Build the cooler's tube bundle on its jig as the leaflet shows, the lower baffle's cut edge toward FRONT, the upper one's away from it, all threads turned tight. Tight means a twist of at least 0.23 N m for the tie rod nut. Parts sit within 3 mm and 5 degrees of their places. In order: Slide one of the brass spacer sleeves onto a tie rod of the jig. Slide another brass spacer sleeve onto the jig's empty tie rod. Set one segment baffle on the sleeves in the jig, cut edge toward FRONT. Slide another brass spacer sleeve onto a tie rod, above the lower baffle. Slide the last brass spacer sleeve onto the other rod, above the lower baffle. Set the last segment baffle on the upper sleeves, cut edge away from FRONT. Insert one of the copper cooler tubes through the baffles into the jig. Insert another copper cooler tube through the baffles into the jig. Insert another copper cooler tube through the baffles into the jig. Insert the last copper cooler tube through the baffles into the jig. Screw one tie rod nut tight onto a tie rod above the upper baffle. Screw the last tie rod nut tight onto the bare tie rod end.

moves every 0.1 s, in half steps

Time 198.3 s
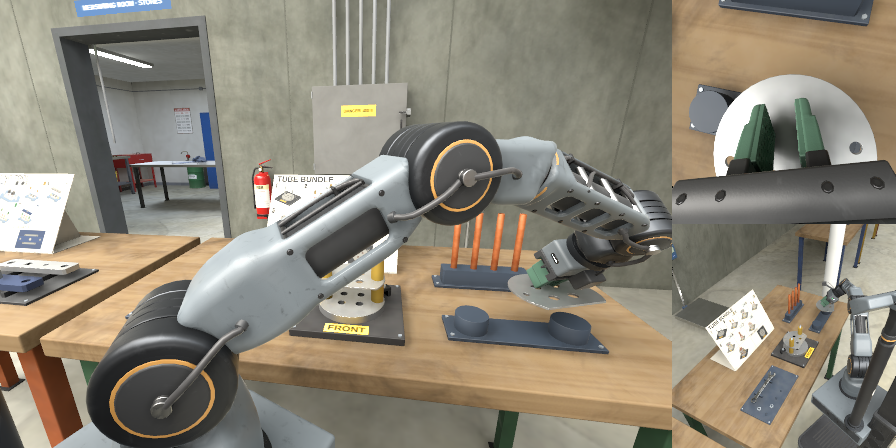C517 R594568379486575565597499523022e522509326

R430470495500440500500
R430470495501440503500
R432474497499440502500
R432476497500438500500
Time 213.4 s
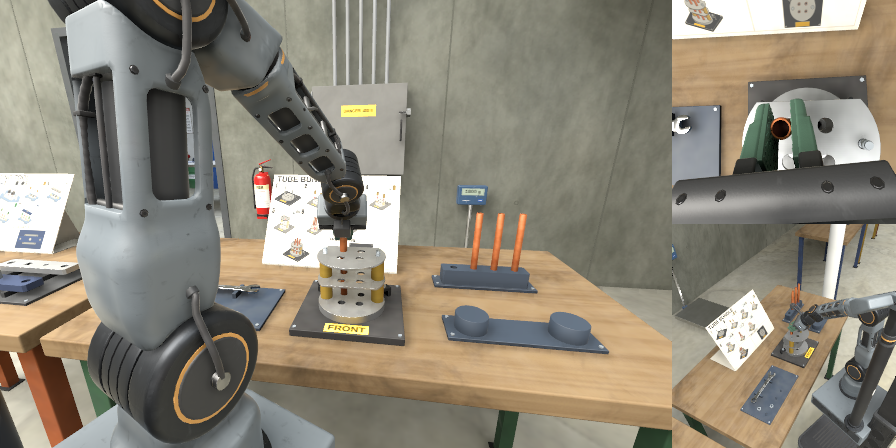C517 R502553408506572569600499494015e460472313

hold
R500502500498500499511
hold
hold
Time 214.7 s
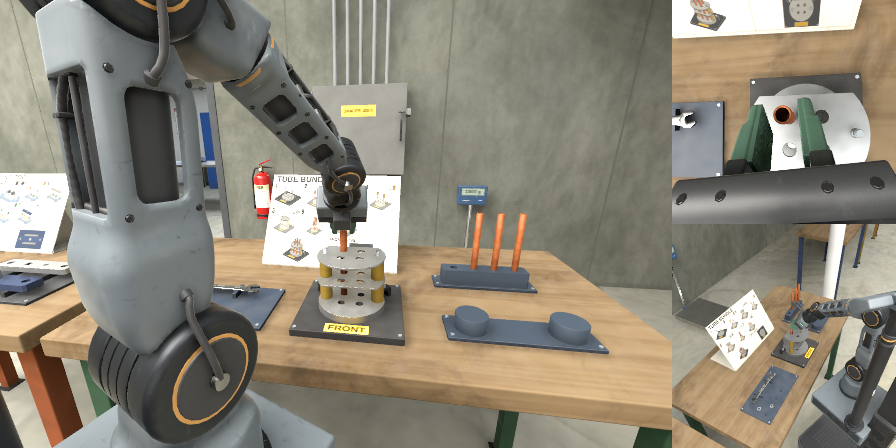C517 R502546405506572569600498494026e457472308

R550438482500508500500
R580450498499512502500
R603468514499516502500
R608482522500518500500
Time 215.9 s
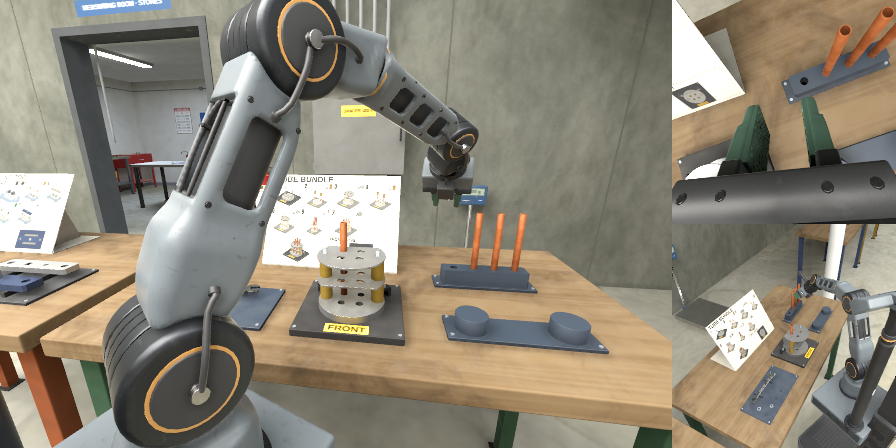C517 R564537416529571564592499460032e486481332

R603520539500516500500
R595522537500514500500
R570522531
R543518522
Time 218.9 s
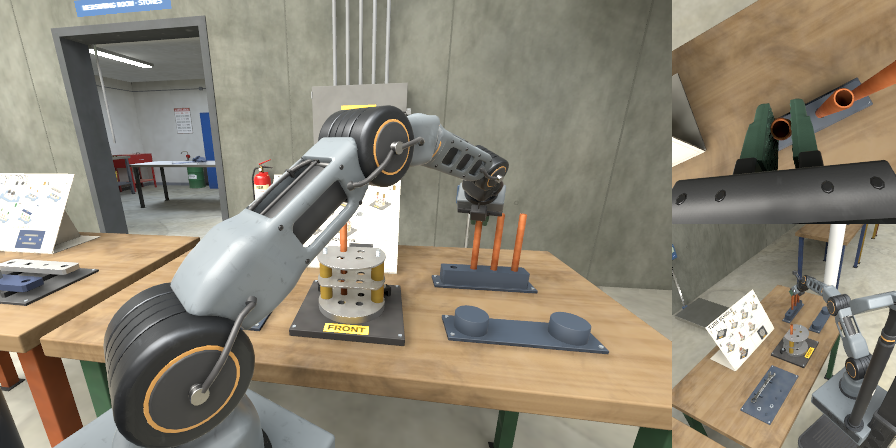C517 R589551431535571561587499451015e506503348

R495412496
R476400490500498500500
R454402481500494500500
R429414473500488500500
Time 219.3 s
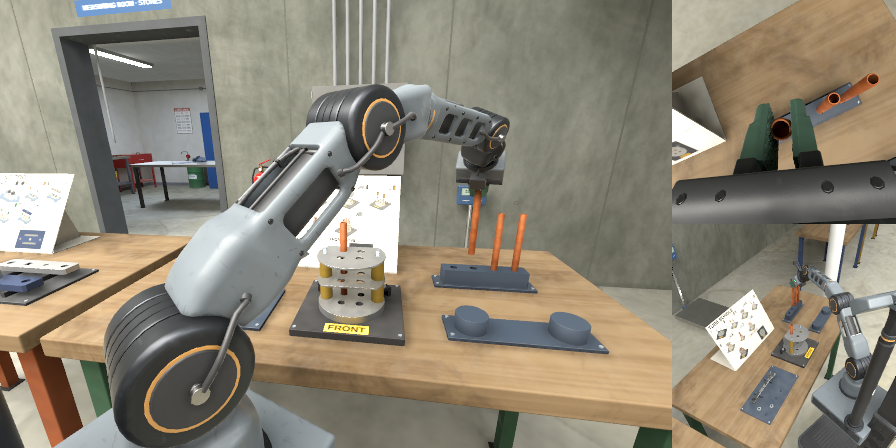C517 R584532429534571562588499453015e501496345

R412434468500484500500
R401450462500484500500
R397460461500484500500
R393468460499482502500
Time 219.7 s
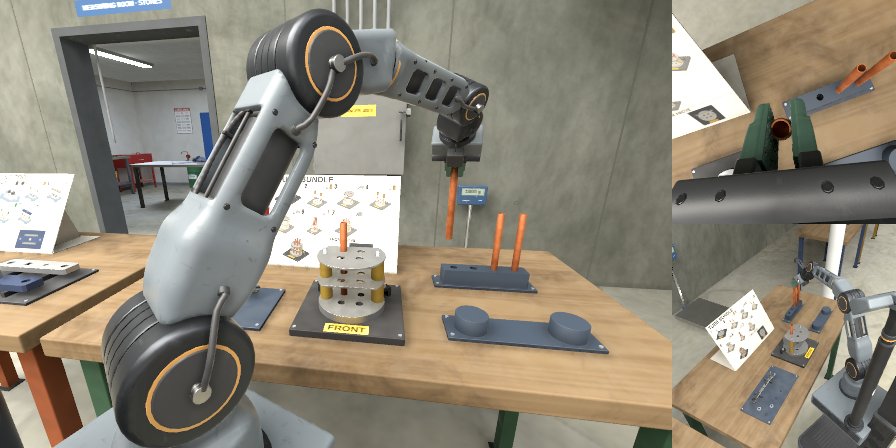C517 R564520422527570565593498463015e487482334

R389476459499482502500
R389482459500484500500
R389486459500484500500
R389490459499482502500
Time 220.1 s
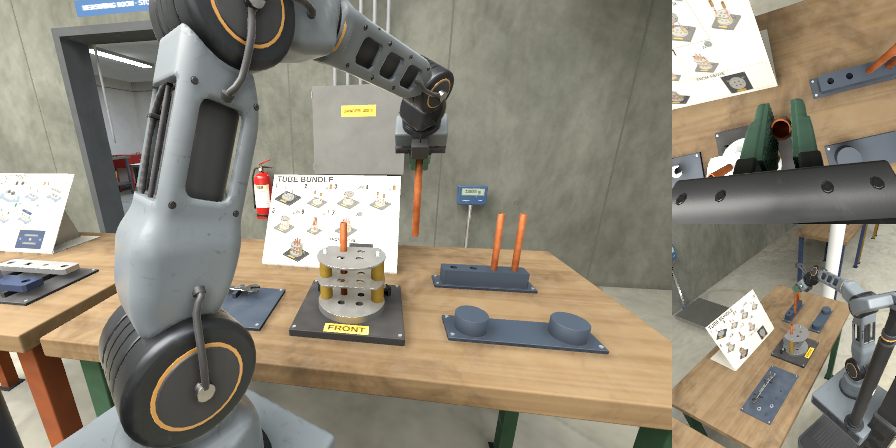C517 R541515414519570568597498474015e470474321

R390494457499482502500
R389498459500484500500
R387502458500484500500
R392506457499486502500
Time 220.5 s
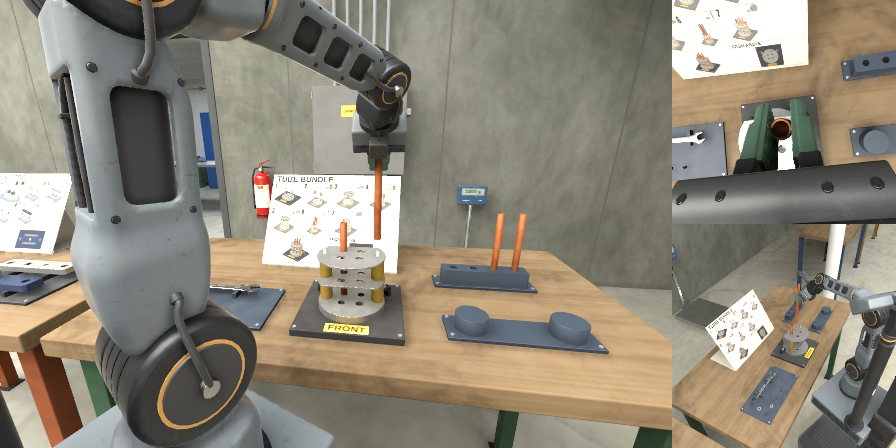C517 R517515405511570570599498486015e456472306

R401512460499488502500
R424514469498492499500
R449516482
R477512493
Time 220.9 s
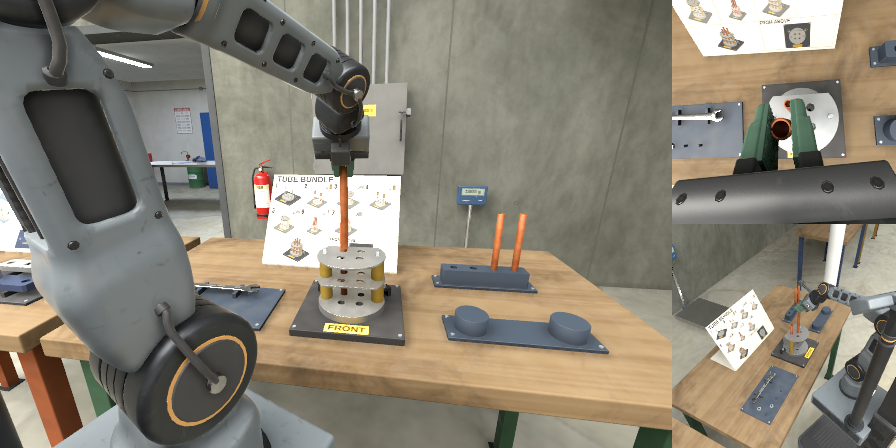C517 R501517399507571570600498491015e448473295

hold
hold
hold
R500506500
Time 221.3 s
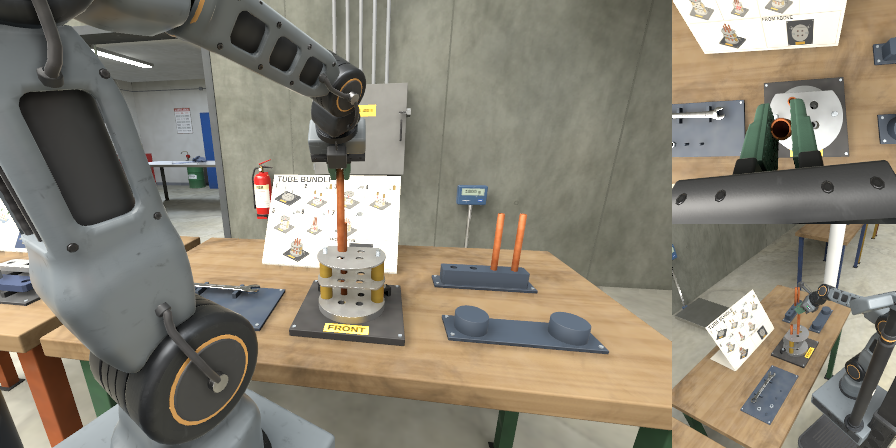C517 R500518399507571570600498491015e448473295

R500514500
R500518500
R500518500
R501520498
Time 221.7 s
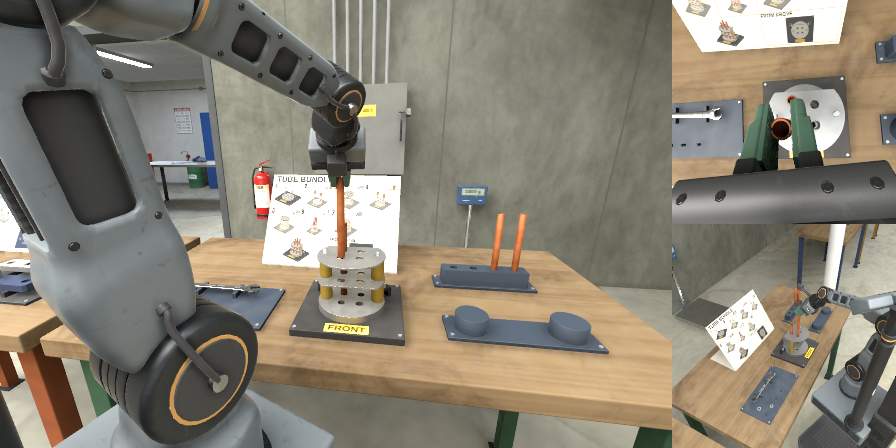C517 R500522399507571570600499491015e448473295

R501524498
R500530500
R500536500
R500542500
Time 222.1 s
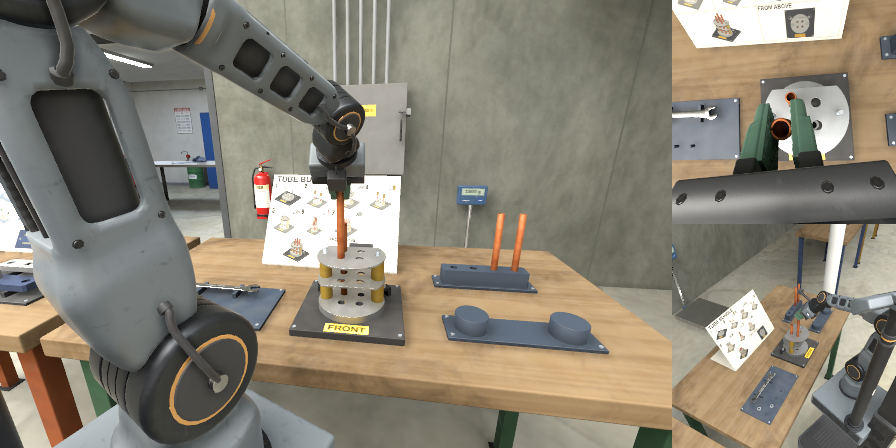C517 R500529399507571570600498491015e449473296

R501544498
R501544498
R501544498
R500544500
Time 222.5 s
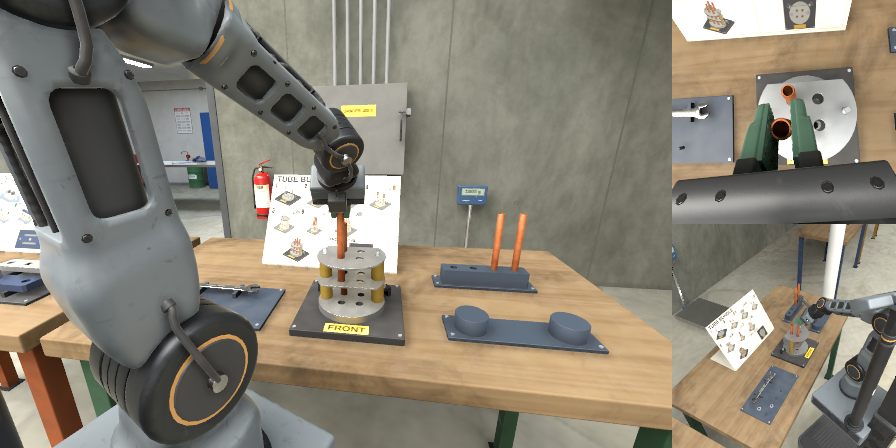C517 R500538399507571570600498491015e451473298

R500544500
R500544500
R501544498
R501540498
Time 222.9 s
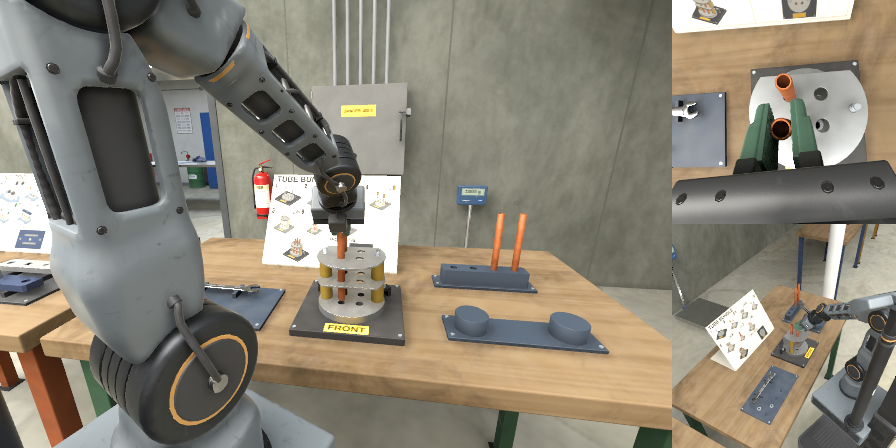C517 R500548398507571570600498491015e453472302

R500534500
R500524500
R501516498
R501508498
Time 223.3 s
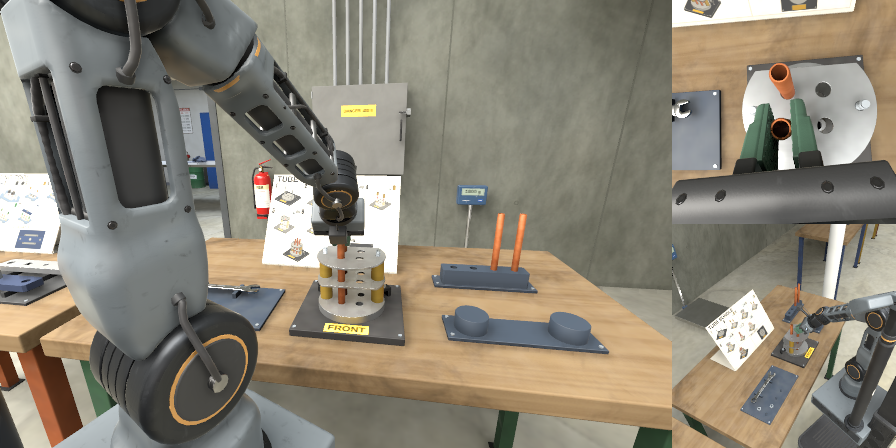C517 R500553398507571570600498491015e455472305

hold
hold
R500502500500500500511
hold
hold
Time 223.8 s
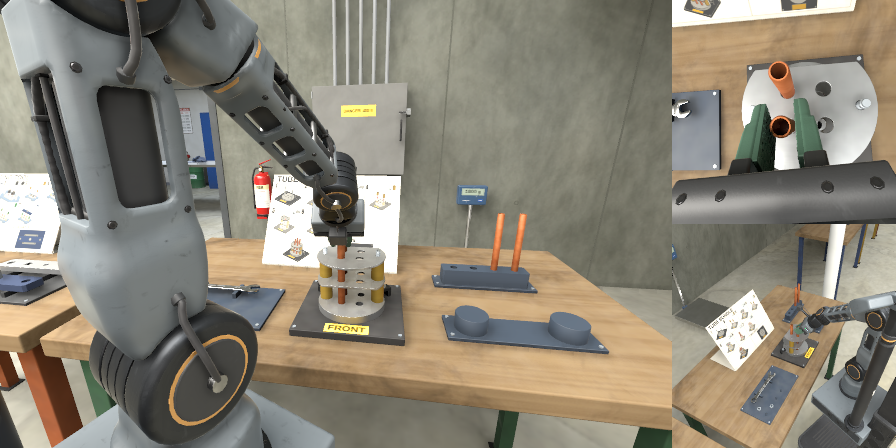C517 R500553398507571570600498491025e455472305

hold
hold
hold
R501482492
R500464481
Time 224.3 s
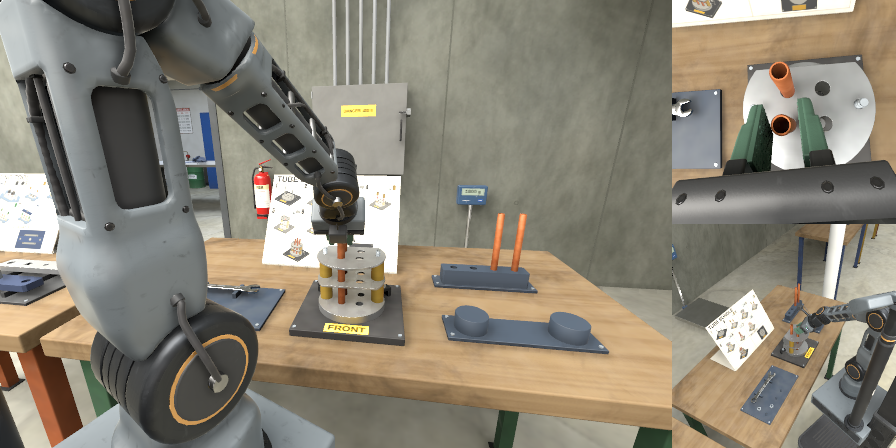C517 R500551397507571570600498491026e455472304

R507442473
R519432473497502501506
R553436485497506501500
R587446503500510500500
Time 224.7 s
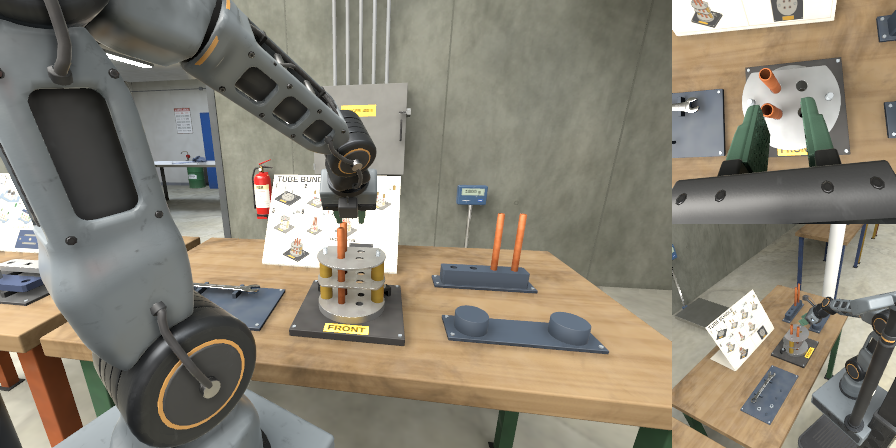C517 R507537393509571570599499488032e449473298

R609464520500514500500
R614476526500518500500
R614484530501518498500
R615490534503518499500
